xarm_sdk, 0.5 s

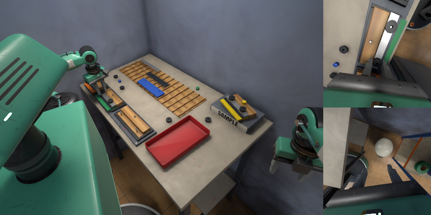R 604 -151 120, 0 -1 -100, 70 -71 1, 61. L 182 607 57, 0 0 -100, -92 -40 0, 27. Base. Camera 216 -269 652, 23 69 -68, 92 -39 -9
right.set_servo_cartesian([604.1, -150.7, 120.0, 179.7, 0.4, 44.4])
right.set_gripper_position(468)
left.set_servo_cartesian([181.8, 607.1, 57.2, 179.8, 0.2, -66.3])
left.set_gripper_position(207)
base.move(0.0, 0.0, 0.0)

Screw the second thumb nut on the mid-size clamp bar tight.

right.set_servo_cartesian([604.3, -150.8, 119.8, 179.7, 0.4, 44.4])
left.set_servo_cartesian([182.1, 607.1, 57.2, 180.1, -0.3, -132.8])
left.set_gripper_position(161)
